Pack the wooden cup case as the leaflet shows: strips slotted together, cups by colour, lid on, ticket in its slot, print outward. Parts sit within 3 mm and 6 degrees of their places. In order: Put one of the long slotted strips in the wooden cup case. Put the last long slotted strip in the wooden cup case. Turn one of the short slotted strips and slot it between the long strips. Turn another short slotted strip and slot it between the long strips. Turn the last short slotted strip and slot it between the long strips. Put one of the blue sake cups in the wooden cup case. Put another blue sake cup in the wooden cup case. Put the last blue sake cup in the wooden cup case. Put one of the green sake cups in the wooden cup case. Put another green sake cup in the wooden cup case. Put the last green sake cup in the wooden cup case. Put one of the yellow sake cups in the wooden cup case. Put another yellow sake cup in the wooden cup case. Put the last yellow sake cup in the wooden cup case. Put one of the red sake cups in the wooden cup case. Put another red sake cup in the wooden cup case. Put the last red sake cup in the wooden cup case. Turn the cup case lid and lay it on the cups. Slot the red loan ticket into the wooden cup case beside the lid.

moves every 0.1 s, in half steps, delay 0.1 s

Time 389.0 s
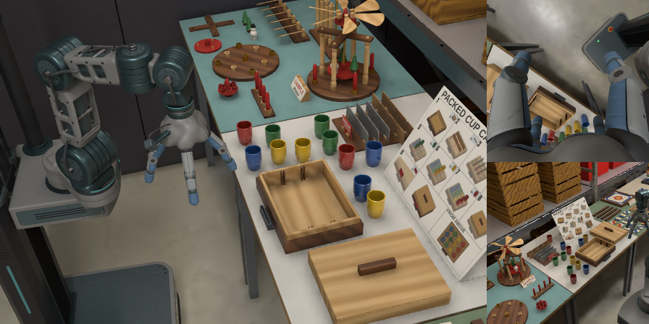C538 R454709509500600500487500599161t500407658i593500658m500593658r407500658e390653539

hold
R500494500
R500480500e500482500
R500464500e500464500
R500454500e500454500
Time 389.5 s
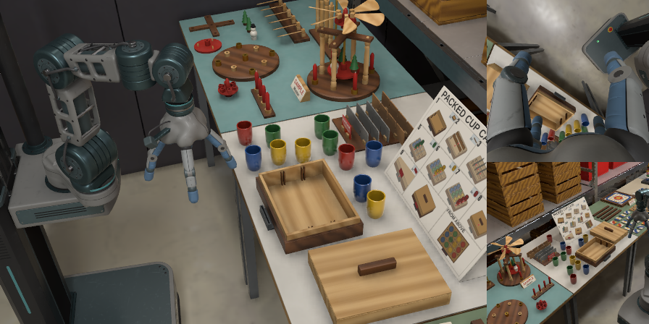C538 R454705509500600500487500599161t500407658i593500658m500593658r407500658e390649540

R500456500e500456500
R500464500e500462500
Re499478498
R500496500
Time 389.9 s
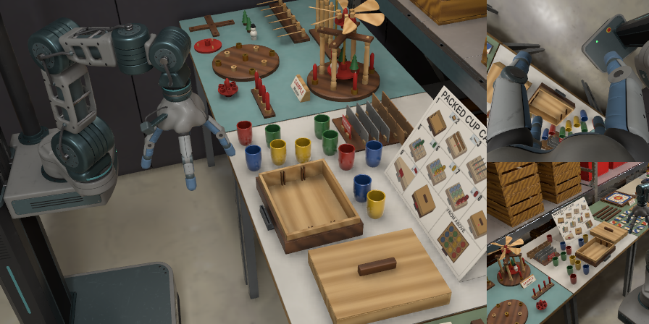C538 R454698509500600500487500599161t500407658i593500658m500593658r407500658e390642539

hold
hold
hold
hold
B501500498
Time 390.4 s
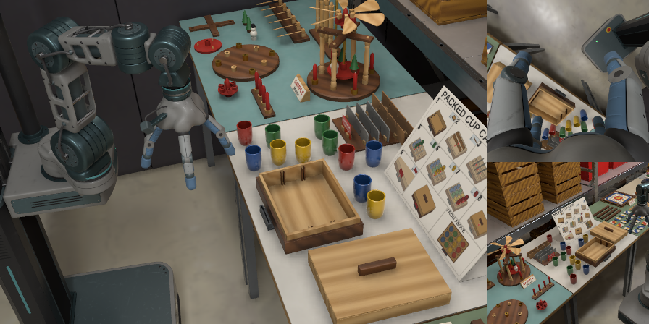C538 R454698509500600500487500599161t500407658i593500658m500593658r407500658e390642539

B503500491
B507500481
B512500469
B516499459
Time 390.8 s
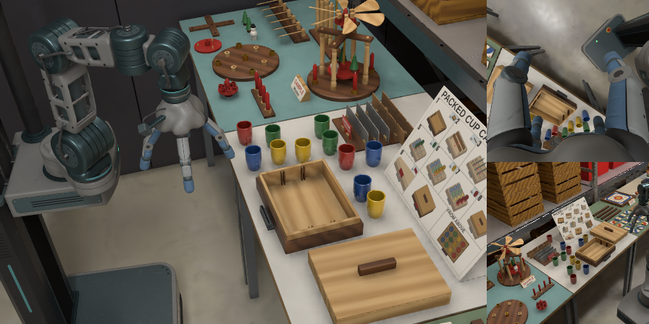C538 R454698504500600500492500600161t500407658i593500658m500593658r407500658e392642538

R500502497 B519499450
B522499443
R499500498 B525499436
B527498429
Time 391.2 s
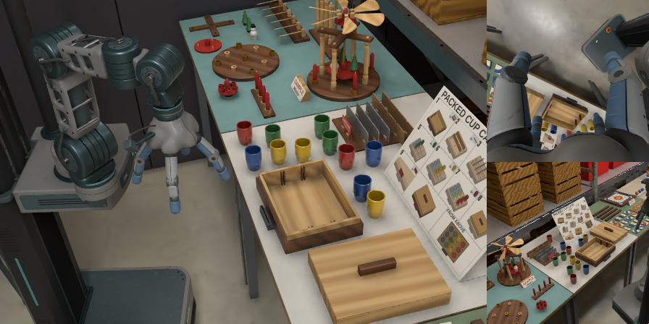C538 R449698485500600500512500599161t500407658i593500658m500593658r407500658e394642531

B528498425
R499500498 B530498423
B531498422
B531497420
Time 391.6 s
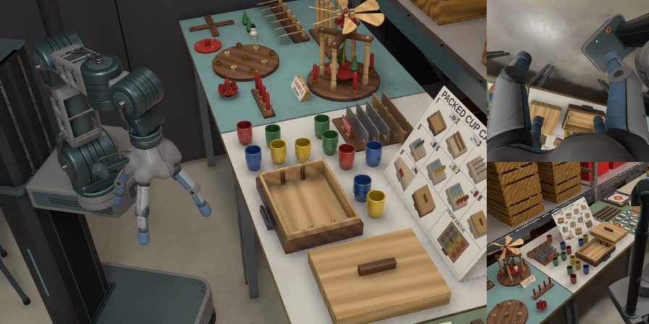C538 R440698466500600500532500595161t500407658i593500658m500593658r407500658e396642521

B530497422
B529498426
B527498432
B525498436
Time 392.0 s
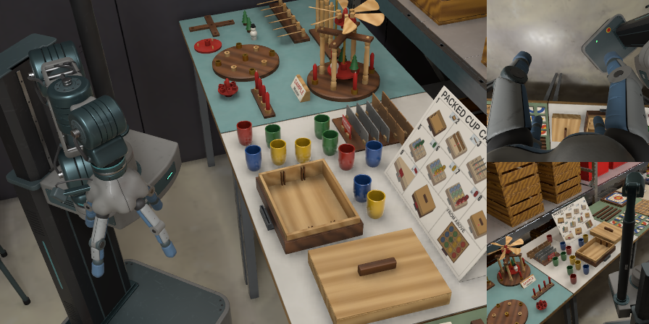C538 R426698447500600500553500585161t500407658i593500658m500593658r407500658e396642511

B523498442
B520499451
B516499460
R501498502 B512499469
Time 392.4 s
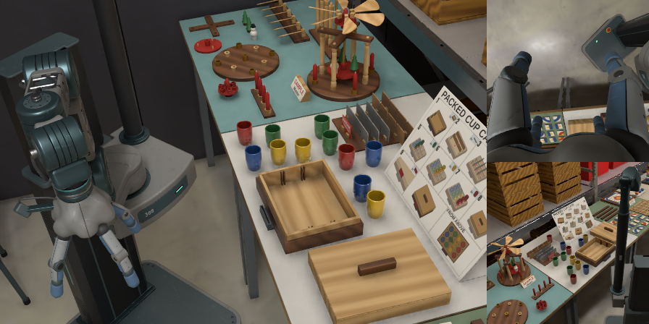C538 R415698437500600500565500576161t500407658i593500658m500593658r407500658e395642505

B508499478
B504499489
R501498502 B502499499
R501498502 B503499509
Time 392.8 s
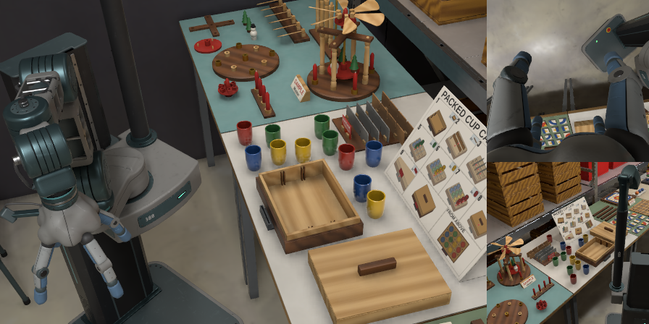C538 R412698434500600500568500573161t500407658i593500658m500593658r407500658e395642503

B507499520
B511500531
R504500499 B514500542
B517500550
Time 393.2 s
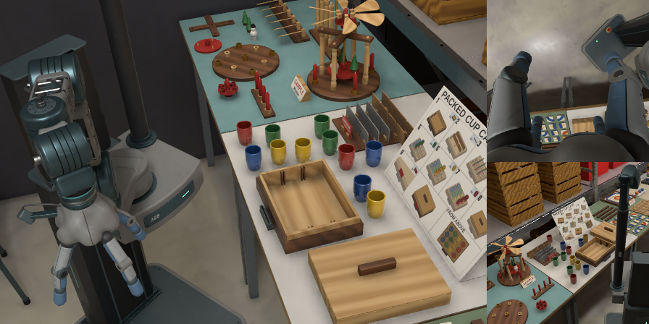C538 R428698433500600500561500579161t500407658i593500658m500593658r407500658e402642501

B520500558
R503500500 B522501566
B524501575
B526502579
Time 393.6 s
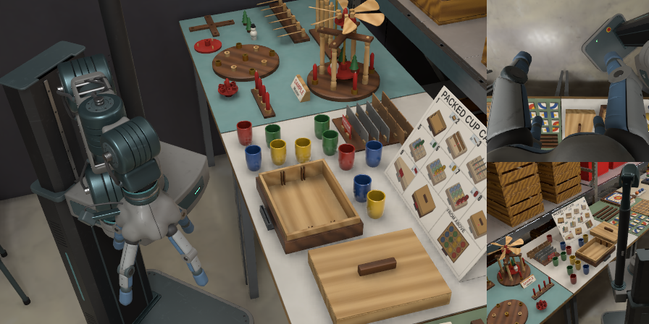C538 R454698436500600500547500588161t500407658i593500658m500593658r407500658e420642497

B528502583
B529502586
B529503587
B529503587
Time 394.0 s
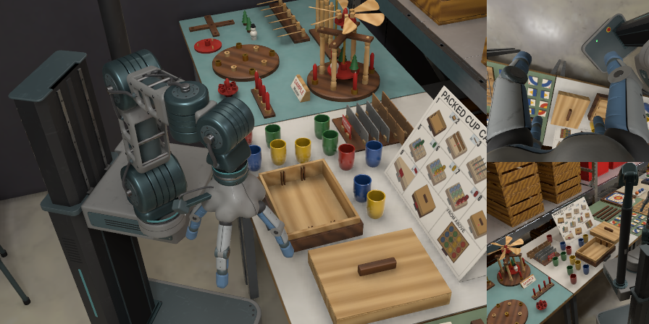C538 R491698446500600500525500597161t500407658i593500658m500593658r407500658e443642498

B529503584
B528503580
B527502576
B525502570
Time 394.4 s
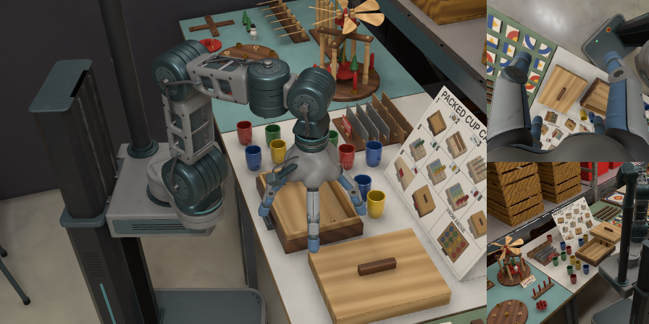C538 R524698466500600500501500600161t500407658i593500658m500593658r407500658e465642505

B523502564
B520502558
B517502547
B514501538
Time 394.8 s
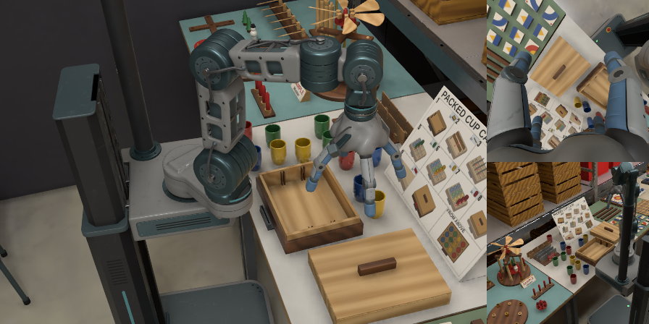C538 R546698485500600500484500599161t500407658i593500658m500593658r407500658e480642513

R497500497 B511501528
B508501519
B504501510
hold
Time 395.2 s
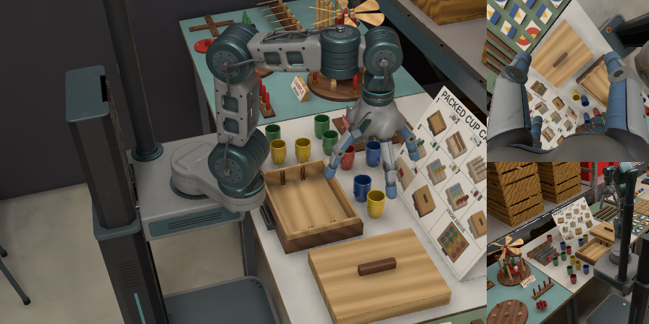C538 R552698493500600500477500597161t500407658i593500658m500593658r407500658e486642517

hold
hold
R500500500
hold
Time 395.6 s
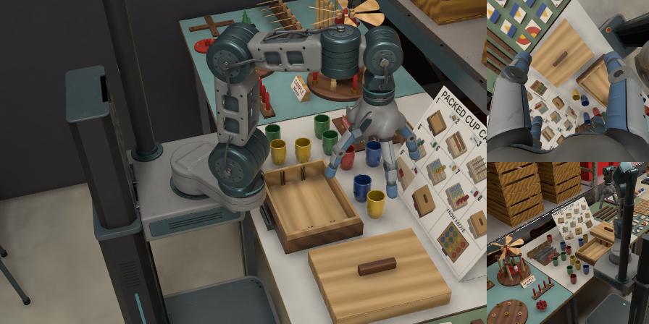C538 R552698493500600500477500597161t500407658i593500658m500593658r407500658e485642517

hold
hold
R503502503t500501500i499500500m500499500r501500500 B500500500
R507508520t500512500i488500500m500488500r512500500e499500514
R514514544e498500523
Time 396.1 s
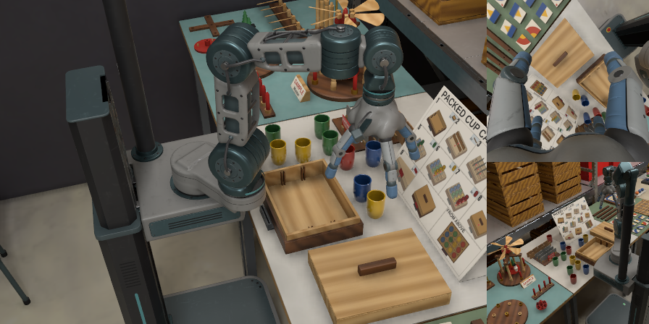C538 R553699494500600500478500597161t500410658i590500658m500590658r410500658e485642517

R522522571t500511499i489500499m500489499r511500499
R529528586500502500500t500511499i490500499m500490499r510500499
R533534593500506500500t500512500i489500500m500489500r511500500
R534536598500510500500t500513500i488500500m500488500r512500500
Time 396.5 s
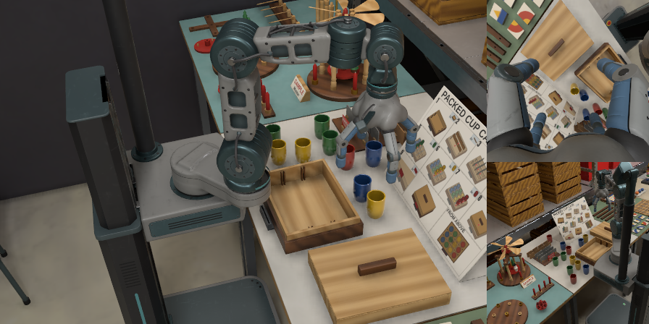C538 R558705510500600500479500598131t500426657i576500657m500576657r424500657e487642523

R533536600500514500500t500513500i488500500m500488500r512500500
R535536599500516500500t500512500i488500500m500488500r512500500
R535536599500516500500t500512500i488500500m500488500r512500500
R532536599502518499500t500512500i488500500m500488500r512500500
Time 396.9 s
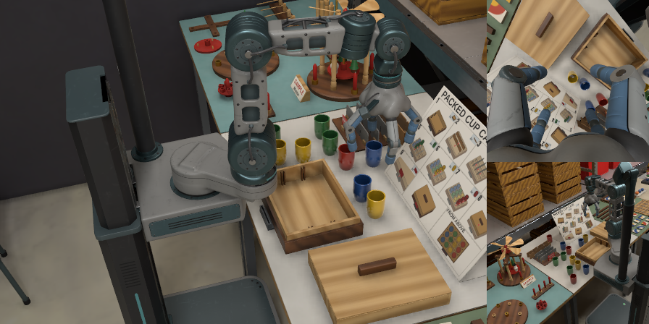C538 R566713534499600500492500600098t500443657i560500658m500560658r440500658e494642530

R532534599502518499500t500512500i488500500m500488500r512500500
R534534598502518499500t500512500i488500500m500488500r512500500
R534536598500518500500t500512500i488500500m500488500r512500500
R534536598500518500500t500512500i488500500m500488500r512500500
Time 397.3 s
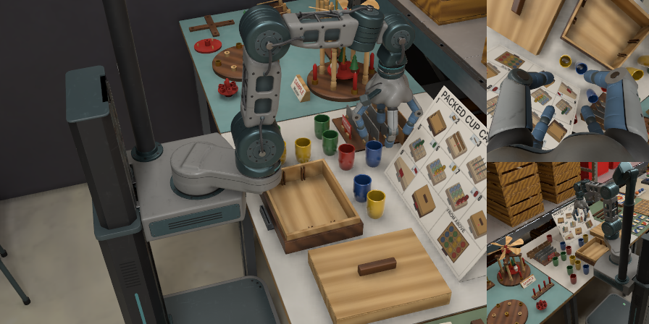C538 R572720552499600500504500600073t500457657i548500658m500548658r452500658e503643538

R534536598502518499500t500512500i488500500m500488500r512500500
R534536598502518499500t500512500i487500500m500487500r513500500
R534534598502518499500t500512500i487500500m500487500r513500500
R535534599502518499500t500512500i487500500m500487500r513500500
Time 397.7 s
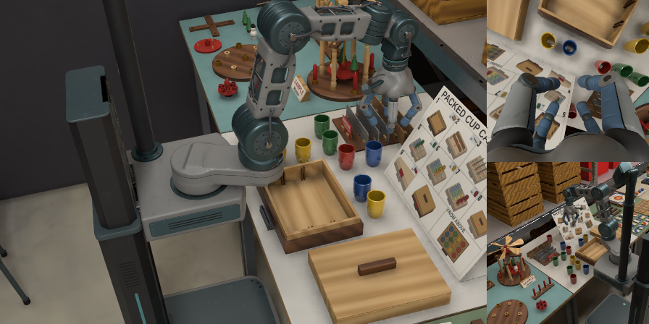C538 R579727572499600500517500599043t500471658i534500658m500534658r466500658e514645549

R534536598502518499500t500505500i487500500m500487500r513500500
R534536598499518498500t500504500i494500500m500494500r506500500
R532536599499518498500t500502500i494500500m500494500r506500500
R532536599502518499500t500506498i493500497m500493497r507500497
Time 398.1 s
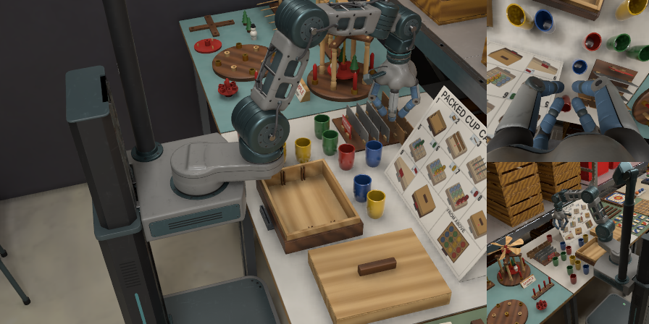C538 R586735593499600499530501595026t500479658i523500658m500523658r477500658e524650564

R534536598502518499500t500501499i498500499m500498499r502500499
R534536598502518499500t500499500i499500500m500499500r501500500
R534536598502518499500t500498501
R534536598502518499500i501500501m500501501r499500501
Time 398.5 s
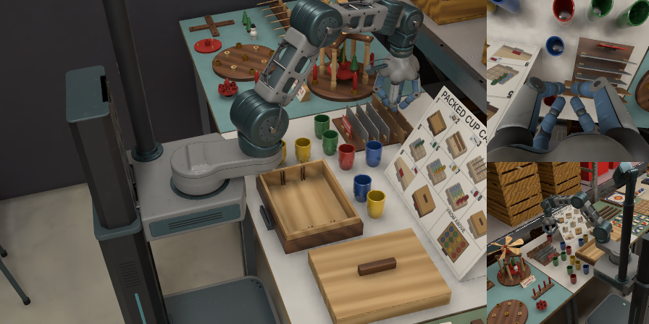C538 R593742614499600500543501590022t500480657i520500657m500520657r480500657e533660579

R534538595500516497500
R534542595500514497500
R530552587502510499500
R526564573502506499500
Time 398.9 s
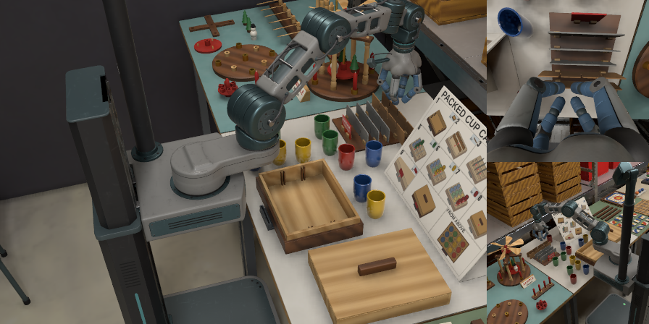C538 R600751634499600500552501586022t500479657i520500657m500520657r480500657e541676594

R518564545
R508554522
R504530505
R503512500
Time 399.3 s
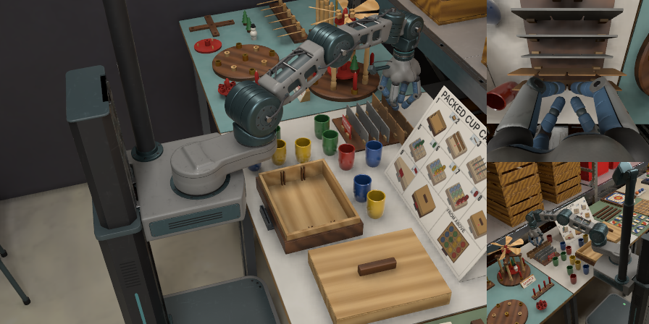C538 R602763640500600500553500585022t500479657i520500657m500520657r480500657e543687600

hold
R500500500500500500500
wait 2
R502520499t500505500i495500500m500495500r505500500
R502538496
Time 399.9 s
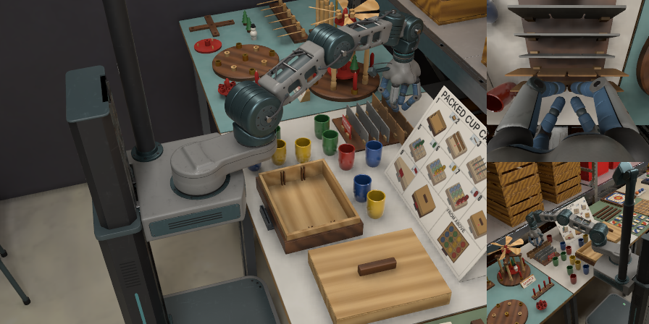C538 R602764640500600500553500585021t500480657i520500658m500520658r480500658e543687600

R502534496t500505500i495500500m500495500r505500500
Rt500505500i495500500m500495500r505500500
R500502500t500505500i495500500m500495500r505500500
R500500500t500505500i495500500m500495500r505500500
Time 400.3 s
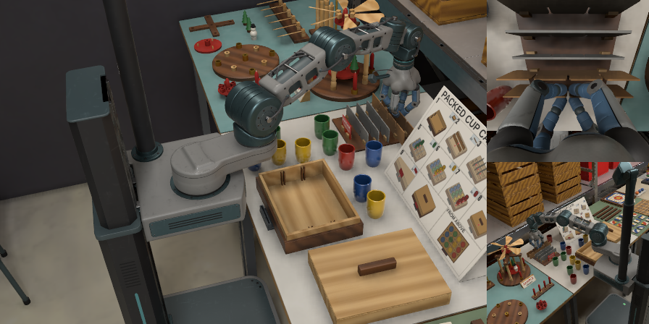C538 R603768639500600500553500585010t500486658i515500658m500515658r485500658e544689600

Rt500502499i497500498m500496498r504500498
R499498498t500506496i490500494m500490494r510500494
R500490500t500510493i484500490m500483490r517500490
R500472500t500512493i482500489m500482489r518500489
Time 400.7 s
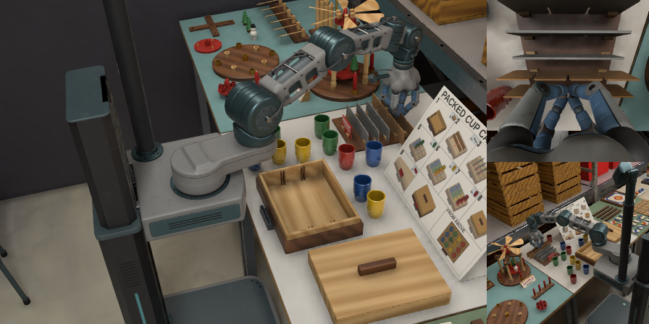C538 R603768639500600500553500585006t500488657i513500657m500513657r487500657e544688600

R500446500i483500490
R496424495
R480418477i484500491
R459426456
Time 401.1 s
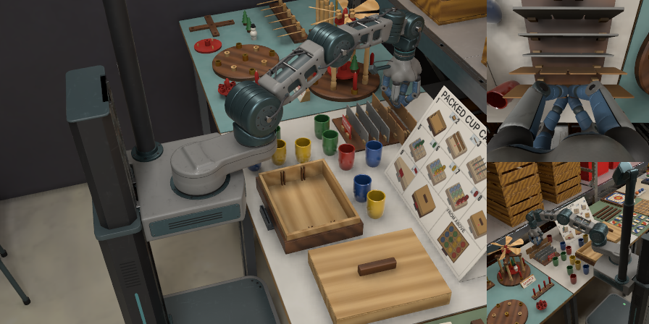C538 R602756639500600500553500585005t500488657i512500657m500512657r488500657e541680598

R441448435
R429472424
R422490419
R421496417e446432425
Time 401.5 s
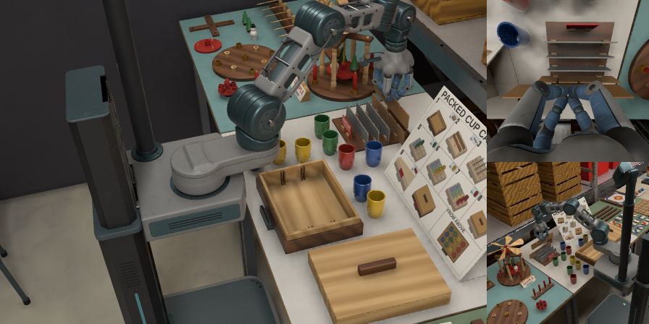C538 R590747625501600500553499585005t500488657i512500657m500512657r488500657e530659584

R420500416
R421502415
R421502417
R421500417
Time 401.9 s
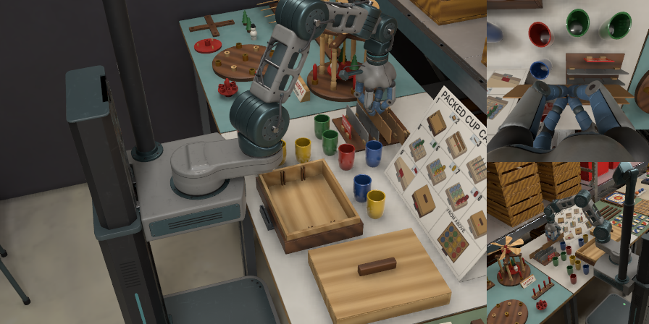C538 R573747608501600500553499585005t500488657i512500657m500512657r488500657e518648569

R423500416500498503500
R423500416
R423500416
R422500419
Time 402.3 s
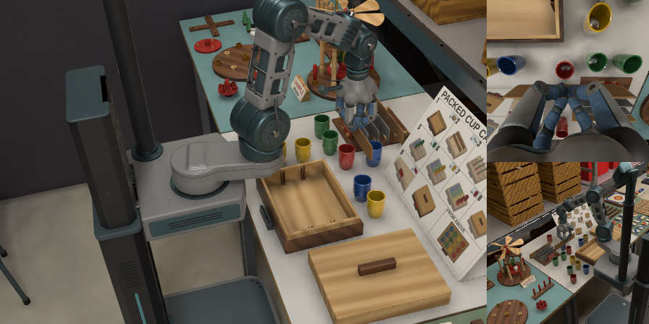C538 R557747591501600501552499585005t500488657i512500657m500512657r488500657e504643554

R422500419
R424500418497498503500e431498422
R423500416e435502409
R424500418e440506399
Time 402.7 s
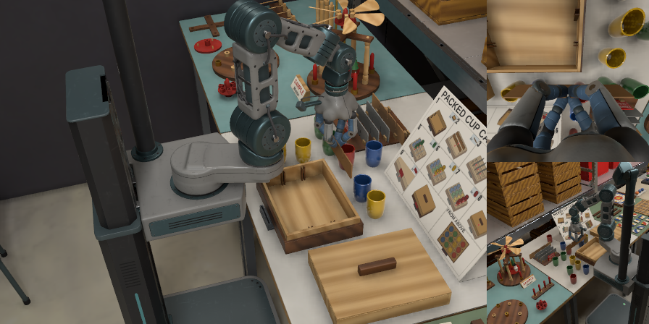C538 R541747574501600500551500586005t500488657i512500657m500512657r488500657e489642537

R428500422e450504395
R433500428e456500403
R433504428e455496414
R429512427e447496427
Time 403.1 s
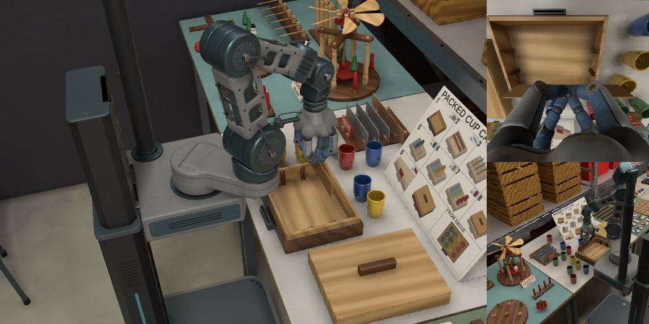C538 R525747556501600500551500586005t500488657i512500657m500512657r488500657e479643516

R439522439e454496453
R459532459e476496484
R479530479e494496502
hold
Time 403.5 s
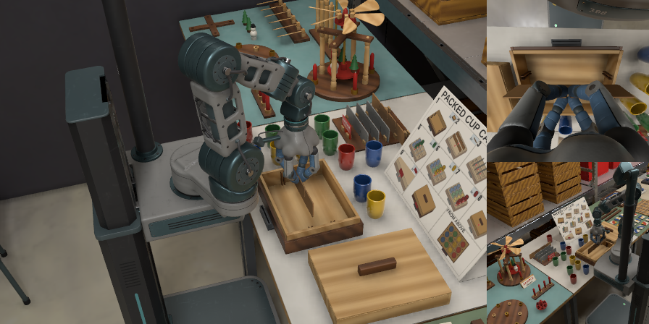C538 R515753546500600500551500586005t500488657i512500657m500512657r488500657e472642511

hold
R500500500
hold
R500502500
R503508500
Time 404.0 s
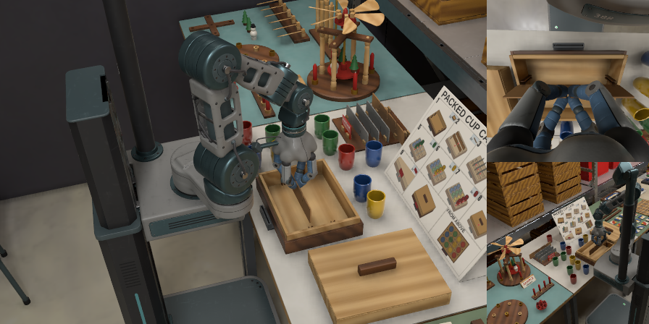C538 R515753546500600500551500586005t500488657i512500657m500512657r488500657e473642511

R504518502
R503530500
R500540500
R499546498502498499500
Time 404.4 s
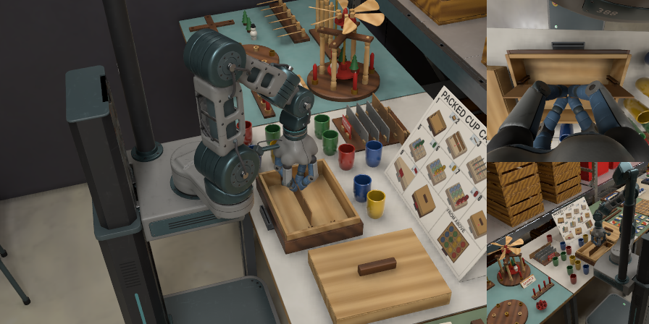C538 R515759546500600500551501586005t500488657i512500657m500512657r488500657e477642515

R500546500e525512529
R500542500e519516526
R500534500e515516521
R500518500
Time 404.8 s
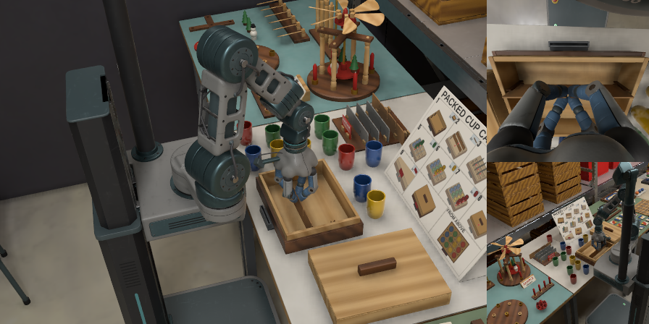C538 R515767546500600500550500586005t500488657i512500657m500512657r488500657e482644520

hold
R500502500
hold
Rt500510495i485499491m500484491r515499491
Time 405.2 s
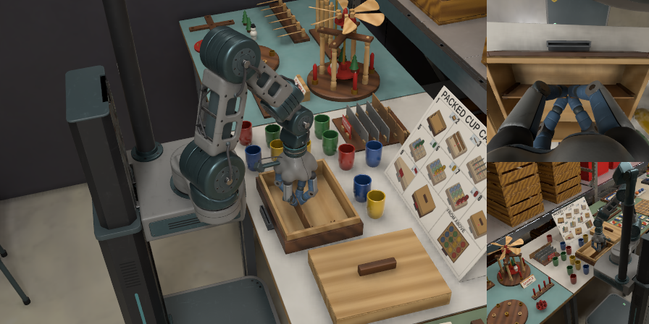C538 R515769546500600500550500586008t500487657i513500657m500513657r487500657e482645521

R500500500t500505498i493500496m500492496r507500496
Rt500499500i501500500m500501500r499500500
Rt500498500i502500500m500502500r498500500
R500500500t500496500i504500500m500504500r496500500
R500486500t500493500i507500500m500507500r494500500
R500462500t500493500i507500500m500507500r493500500e465494480
R509440511e459492477
R522426526t500498500m500502500r498500500
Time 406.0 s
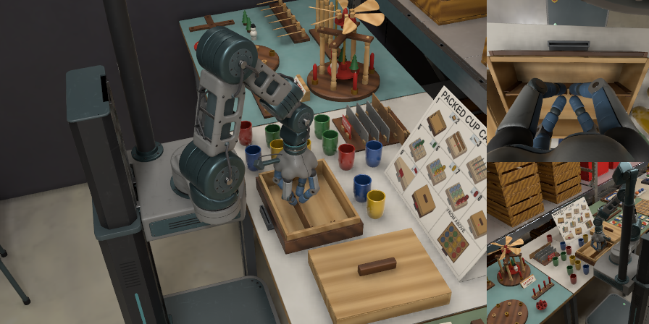C538 R516764546500600500551500586021t500480657i520500657m500520657r481500657e477643517

R543436550i500500501
R560458570
R570480582498502501500
R573494585
